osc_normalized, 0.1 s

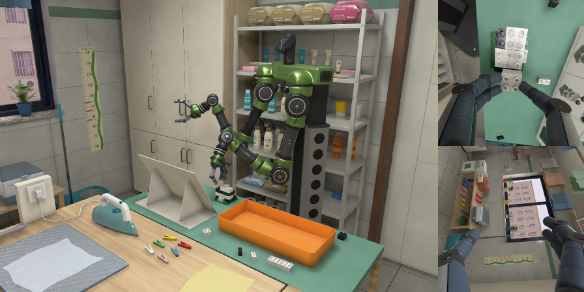R 608 -355 405, 97 -25 0, 0 0 100, 106, tips 0 -63 146, 12 61 147, -12 61 147. L 458 108 107, -4 -3 -100, 81 58 -5, 25, tips 0 21 144, 12 -22 146, -12 -22 146. Base. Camera 889 1830 840, -23 -93 -29, -97 25 0

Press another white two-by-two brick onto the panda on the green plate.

[0.000, 0.000, 0.000, 0.000, 0.000, 0.000, -0.69, 0.000, 0.000, 0.000, 0.000, 0.000, 0.000, 0.000, 0.000, 0.000, -0.002, 0.003, -0.018, 0.000, 0.000, 0.000, 0.84, 0.000, 0.000, 0.000, 0.000, 0.000, 0.000, 0.000, 0.000, 0.000, 0.000, 0.000, 0.000]
